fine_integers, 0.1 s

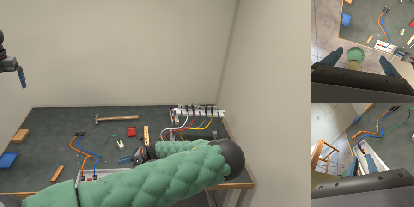R 658 -474 116, 19 88 -43, 87 -35 -34, 26. L 759 -30 525, 0 0 -100, 0 -100 0, 110. Camera -152 -491 1003, 82 -15 -56, -16 -99 3
65760,-47352,11565,-18834,-10022,-8640,2616,75853,-3014,52497,-31394,-4,41,11000

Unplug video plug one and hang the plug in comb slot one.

65604,-42251,8010,-18119,-14104,-8841,2616,75846,-3023,52497,-31393,5,55,11000
